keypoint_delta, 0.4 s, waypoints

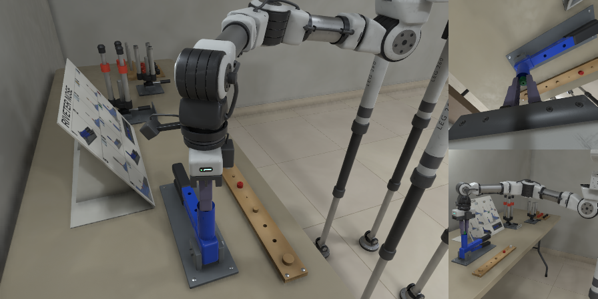R -26 363 394, 0 100 0, -9 0 100, 15. Base. Camera 1293, 1 55 84, 100 -2 0

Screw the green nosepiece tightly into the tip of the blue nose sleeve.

R500501500476500516524500484
